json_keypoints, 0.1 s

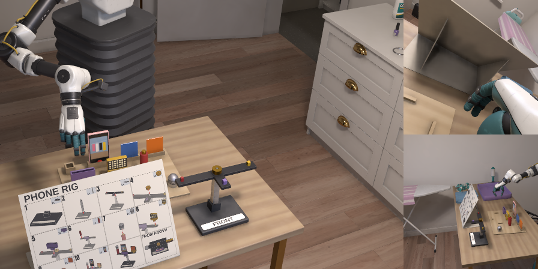R 416 -511 205, 0 -1 -100, 79 -61 1, 36, tips 15 21 124, 24 72 125, 6 72 126, -10 40 66, -21 39 59. Base. Camera 1674 -1461 1373, -51 63 -58, 75 66 5
{"arm": {"points": [415.8, -509.9, 325.2, 393.9, -493.7, 205.1, 438.0, -528.0, 205.4], "thumb": [15.1, 21.3, 124.3], "index": [23.9, 72.2, 125.3], "middle": [6.1, 71.9, 125.5], "ring": [-10.0, 40.3, 66.0], "little": [-21.0, 39.4, 59.1]}, "base": [0.0, 0.0, 0.000]}

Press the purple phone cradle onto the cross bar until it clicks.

{"arm": {"points": [392.3, -491.9, 276.9, 368.6, -476.8, 156.9, 415.7, -506.6, 156.8], "thumb": [15.0, 21.7, 124.1], "index": [23.9, 72.6, 125.8], "middle": [6.1, 71.9, 125.6], "ring": [-10.1, 40.2, 66.5], "little": [-21.5, 39.5, 58.9]}}
